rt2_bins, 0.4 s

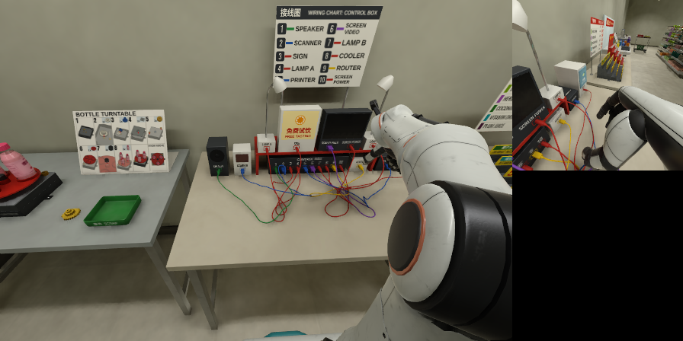R 613 -337 208, 52 1 -86, 2 -100 0, 48, tips 22 20 176, 21 116 178, 9 62 105, -14 58 93, -31 56 84. Base. Head -3 37. Camera 27 151 622, 80 -4 -60, -5 -100 0

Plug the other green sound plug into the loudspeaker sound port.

0 122 125 128 127 129 127 162 127 126 129 128 128 128 128 128 128 128 128 128 128 128 128 128 128 128 128 128
